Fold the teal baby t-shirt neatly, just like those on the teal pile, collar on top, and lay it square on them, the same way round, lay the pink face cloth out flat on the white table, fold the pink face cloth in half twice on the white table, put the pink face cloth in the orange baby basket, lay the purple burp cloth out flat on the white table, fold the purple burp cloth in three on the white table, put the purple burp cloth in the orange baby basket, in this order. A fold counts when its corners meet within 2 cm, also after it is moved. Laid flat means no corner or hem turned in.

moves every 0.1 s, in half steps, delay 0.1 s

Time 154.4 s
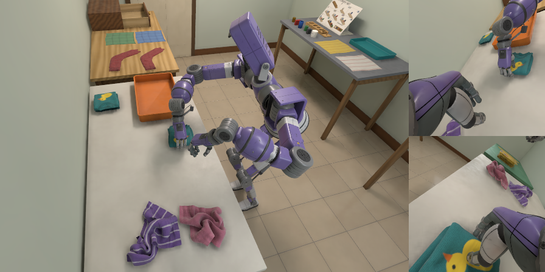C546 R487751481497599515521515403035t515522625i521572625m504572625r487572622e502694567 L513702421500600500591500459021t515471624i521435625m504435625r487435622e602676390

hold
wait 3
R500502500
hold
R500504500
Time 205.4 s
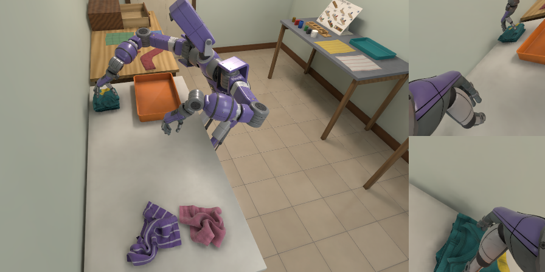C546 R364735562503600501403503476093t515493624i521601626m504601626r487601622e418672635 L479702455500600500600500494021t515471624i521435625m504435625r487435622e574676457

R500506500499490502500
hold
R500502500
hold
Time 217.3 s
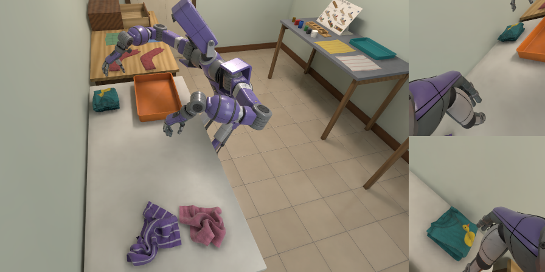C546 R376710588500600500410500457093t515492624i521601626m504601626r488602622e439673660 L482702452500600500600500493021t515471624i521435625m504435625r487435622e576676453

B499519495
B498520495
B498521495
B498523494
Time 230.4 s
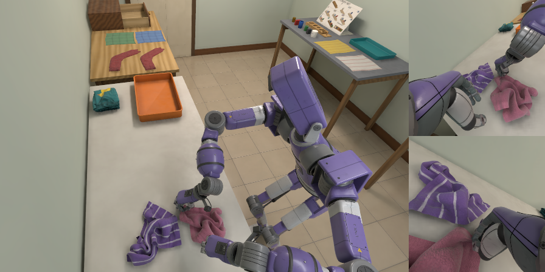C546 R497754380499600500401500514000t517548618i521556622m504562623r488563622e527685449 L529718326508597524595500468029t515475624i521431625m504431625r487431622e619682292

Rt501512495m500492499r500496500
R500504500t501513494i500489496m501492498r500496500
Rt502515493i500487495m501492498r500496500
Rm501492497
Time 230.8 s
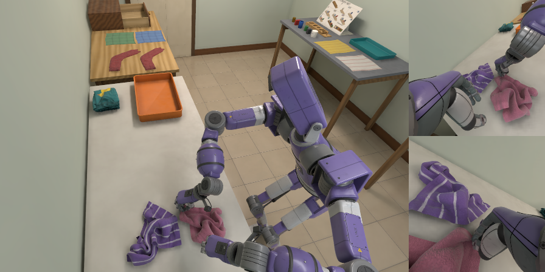C546 R497754380499600500401499514000t517548618i521556623m504560624r488558622e527685449 L529718326508597524595500468029t515475624i521431625m504431625r487431622e619682292

Ri499486495r500498500
Rt501516492m500491497r500498500
Ri499486494
Rt502517492i499485494m500491497r500498500
Rt502518491
Rm501491497
Rt502519490i499484493m501490496r500498500
R502504501
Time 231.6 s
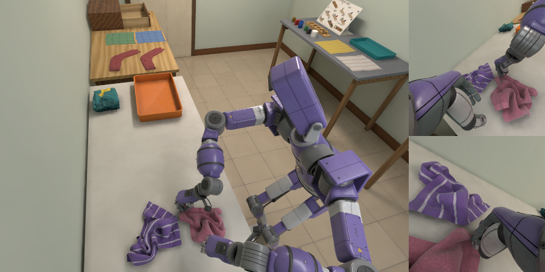C546 R497754380499600500401499514000t517548620i521555624m504558625r488554622e527685449 L529718326508597524595500468029t515475624i521431625m504431625r487431622e619682292

R503494502i498484493m500490496 L501498498503498499500
R503482502t501520490 L502496497506496499500
R504468505502498501500 L504494493508494498500
R503458509502496504500i497484493m501491496r500499500 L507494490511492498500
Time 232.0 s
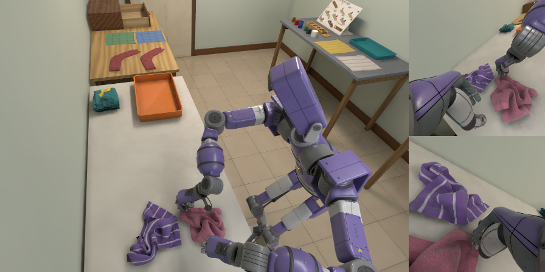C546 R498753380500600500401500514000t517548620i523554624m504556624r488552622e527684450 L529717326508596526595500470029t515475624i521431625m504431625r487431622e620682292

R504452512502496504500t503519490 L507494490515490495500
R504448512502496504500r500498500 L505494492517490496500
R504444512501496503500m500491496e497462515 L504494493517490496500
R503444514499494504500 L503494495517488496500
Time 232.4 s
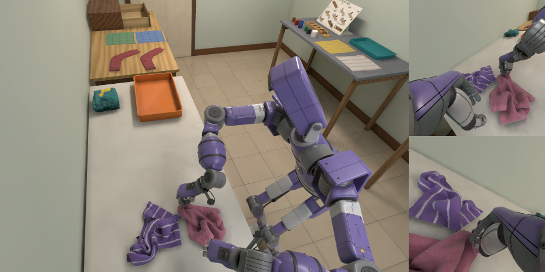C546 R498743383497600501401497511000t517551620i525553624m505555624r488551622e526679453 L530716325509593536597500476029t515475624i521431625m504431625r487431622e622682292

R506446513501494506500t502519490i494485493 L499494497517488496500
R505444515501494506500t503516491m500493497r500499500 L498496499517488496500
R503444514501492506500i496486493 L497498501517488496500
R501454513499492504500i499484493m501493497 L498498503513490499500
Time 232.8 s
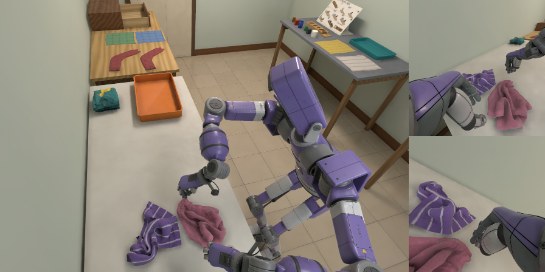C546 R499731386493600501401493507000t513554619i521552624m503552624r488550622e526672458 L531714324507588548599500484029t515475624i521431625m504431625r487431622e624682292

R503478507r500501500
hold
Ri501482492
R500500500t506514492i501484493m501493497
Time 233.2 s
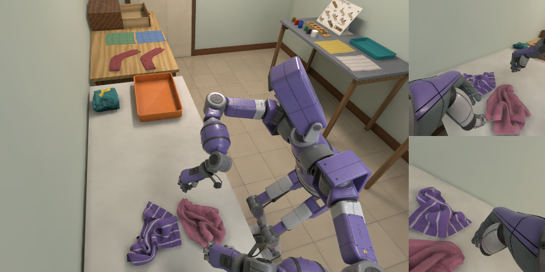C546 R499725387491600500401491504000t512553619i518554625m503552624r488550622e526669461 L530714325506585553599501489029t515475624i521431625m504431625r487431622e625682292

R500500500500496500500t504506495i501490496m501498499r500505500
R500500500500492500500t502485502i501508501m500510501r499514501
R500502500500486500500t501467504i502524503m500519502r500526501
R500502500499480497500t500466505i502522503m498524503r500519500
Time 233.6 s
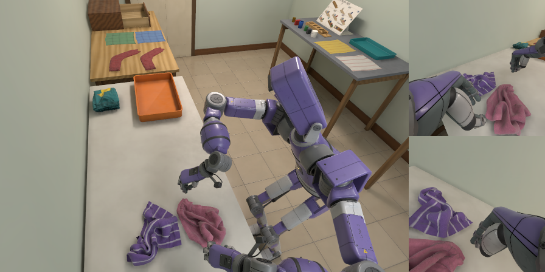C546 R499725387491600500400491501000t514552618i522553625m503552623r487555622e526669462 L530714325506585553599501488029t515475624i521431625m504431625r487431622e625682292

R499504502499476497500t500473503i500519501m501517501r501510499
R499504502499472497500m501509500r500505499
R499506502501468498500i499504499
R498504499501468498500i499500499
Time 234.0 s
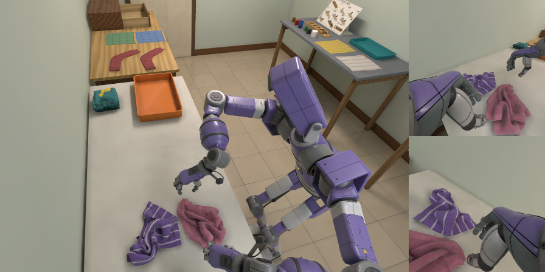C546 R499726387492600499402492485045t514517623i522578627m503576626r488575622e526669467 L530714325506585553599501488029t515475624i521431625m504431625r487431622e625682292

R498506499499468497500t500500501e503500528
R500506500501470496500
R500506500502468497500t501501501i499499499m501500499
R498506499501468498500
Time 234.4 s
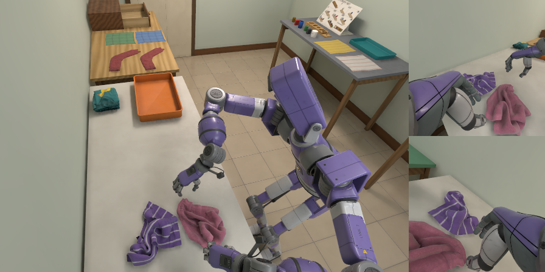C546 R499727387495600498408495462047t514515624i521578626m503578626r487577622e527670473 L530714325506585553599501488029t515475624i521431625m504431625r487431622e625683292

R500508500499470497500
R498508499498470499500
R498506499500468500500e504500519
R498508499501468498500
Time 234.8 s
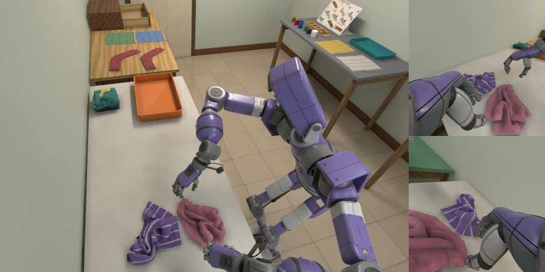C546 R499729387497600497418496442046t515516624i521577625m504578625r487577622e527671477 L530714325506585553599501488029t515475624i521431625m504431625r487431622e625683292

R500508500501470498500
R500512500501470498500
R498510499500468500500
R498510499500468500500
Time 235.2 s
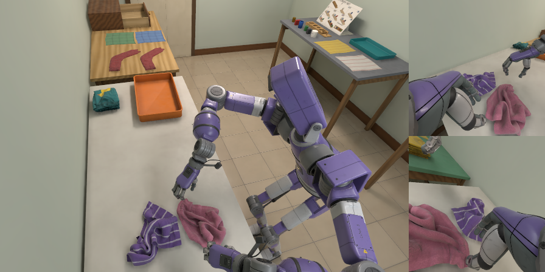C546 R499730387498600498434497425046t515516624i521577625m504578625r487577622e528672480 L530714325506585553599501488029t515475624i521431625m504431625r487431622e625682292

R498510499500468500500
R501510498501468498500e500500500
R501510498501468498500
R499512497500468500500
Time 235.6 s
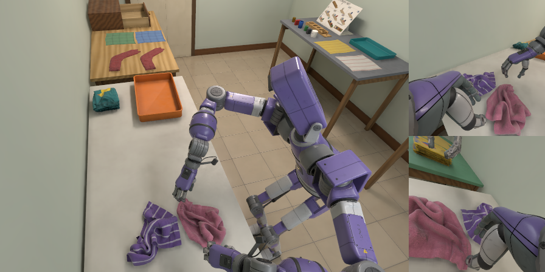C546 R499732386499600498453497412046t515516624i521577625m504578625r487577622e528673481 L530714325506585553599501488029t515475624i521431625m504431625r487431622e625682292

R499514497500468500500
R498514499500468500500
R498514499500468500500
R499514497500468500500
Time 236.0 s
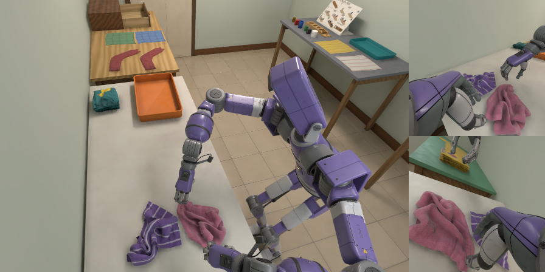C546 R499735386499600498474498404046t515516624i521577625m504578625r487577622e528676480 L530714325506585553599501488029t515475624i521431625m504431625r487431622e625682292

R499516497500468500500
R499516497502468501500
R499516497502468501500
R499516497500468500500
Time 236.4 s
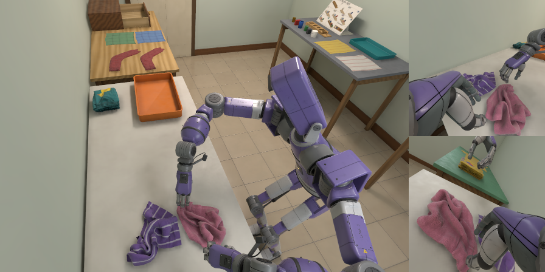C546 R499738385500600498496498400046t515516624i521577625m504578625r487577622e527681477 L530714325506585553599501488029t515475624i521431625m504431625r487431622e625682292

R499516497500470500500e496514473
R499514497500474500500
R497510498500480500500
R498510499500484500500
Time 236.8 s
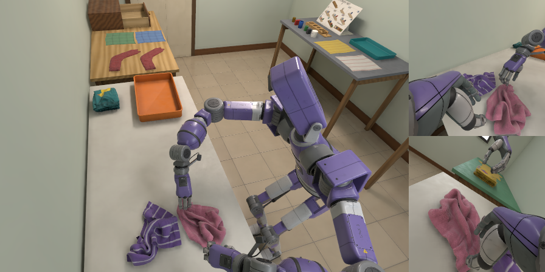C546 R499741385500600498518498402046t515516624i521577625m504578625r487577622e527685473 L530714325506585553599501488029t515475624i521431625m504431625r487431622e625682292

hold
hold
hold
R500502500
R500506500
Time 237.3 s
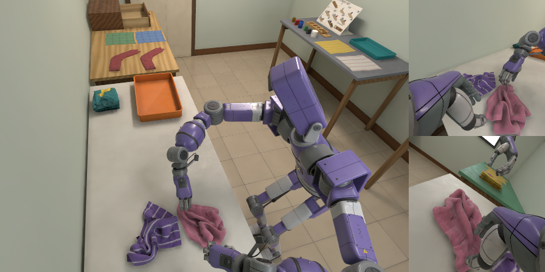C546 R498742385500600498525498403046t515516624i521577625m504578625r487577622e527686471 L530714325506585553599501488029t515475624i521431625m504431625r487431622e625682292

R500512500
R500514500
R500516500
R500518500
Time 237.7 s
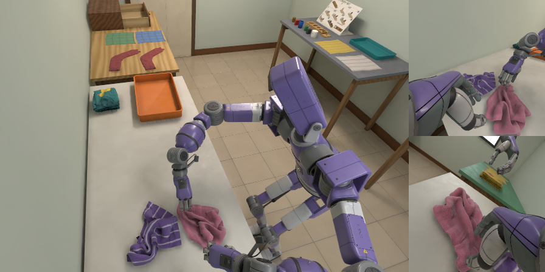C546 R498744385500600498524498403046t515516624i521577625m504578625r487577622e527687470 L530714325506585553599501488029t515475624i521431625m504431625r487431622e625682292

R500518500
R500518500502498501500
R500518500
R500518500500500500500
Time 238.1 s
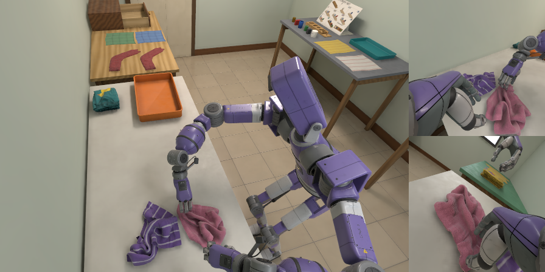C546 R498748385500600498525498403046t515516624i521577625m504578625r487577622e527689470 L530714325506585553599501488029t515475624i521431625m504431625r487431622e625682292

R500518500
R500516500
R500510500
R500506500
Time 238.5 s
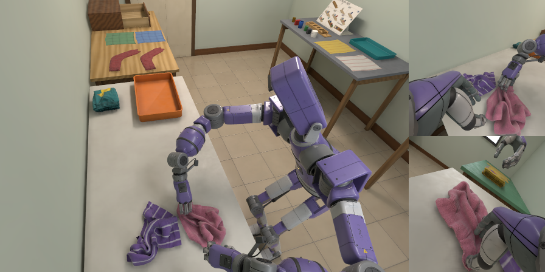C546 R498752385500600498525498403046t515516624i521577625m504578625r487577622e528692469 L530714325506585553599501488029t515475624i521431625m504431625r487431622e625682292

R500504500
hold
hold
hold
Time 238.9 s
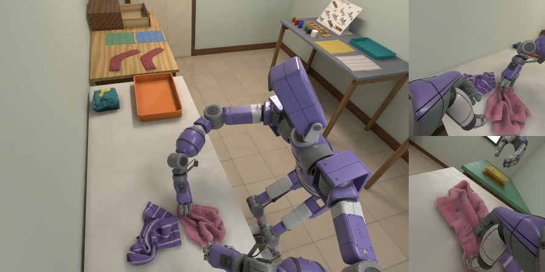C546 R498753385500600498525498403046t515516624i521577625m504578625r487577622e528692469 L530714325506585553599501488029t515475624i521431625m504431625r487431622e625682292

R500502500
R500504500
R500504500
R500504500
R500506500
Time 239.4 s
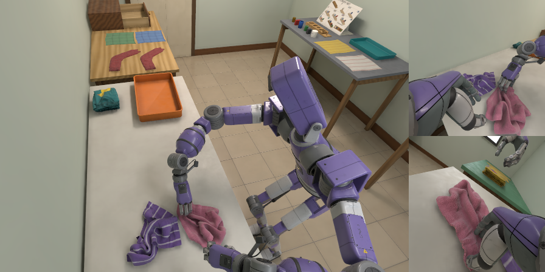C546 R498753385500600498525498403046t515516624i521577625m504578625r487577622e528692469 L530714325506585553599501488029t515475624i521431625m504431625r487431622e625682292

R500506500
R500506500
Rm500500501
Ri501501500
hold
Rt500501500
hold
Rm499500500
Rt500505500i500495500m500495500r500494500
hold
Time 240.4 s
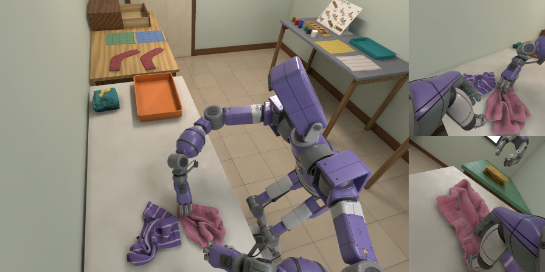C546 R498754385500600498525498403046t515516624i521577625m504577625r487577622e528693469 L530714325506585553599501488029t515475624i521431625m504431625r487431622e625682292

R500506500m500495500r500494500
Rt500504500i500495500m500495500r500494500
Rt500504500m500495500r500494500
Ri500495500m500495500r500494500
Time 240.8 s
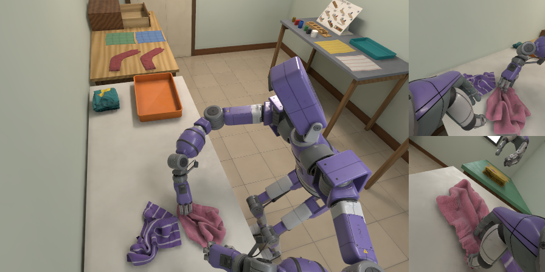C546 R498754384500600498525498403038t515519624i521572625m504572625r487570622e528693469 L530714325506585553599501488029t515475624i521431625m504431625r487431622e625682292

Rt500505500i500495500m500495500r500494500
Rt500505500i500495500m500495500r500494500
Rt500506500i500495500m500495500r500494499
Rt500506500i500495500m500495500r500494499
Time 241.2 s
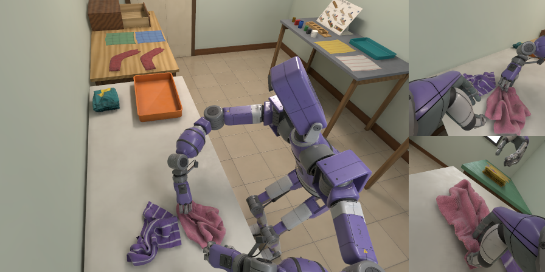C546 R498754384500600498525498403030t515521625i521567625m504566625r487563622e528693469 L530714325506585553599501488029t515475624i521431625m504431625r487431622e625682292

Rt500507500i500495500m500495500r500494500
Rt500507500i500494500m500495500r500495500
Rt500507500i500494500m500495500r500495500
Rt500508500i500494500m500495500r500494500
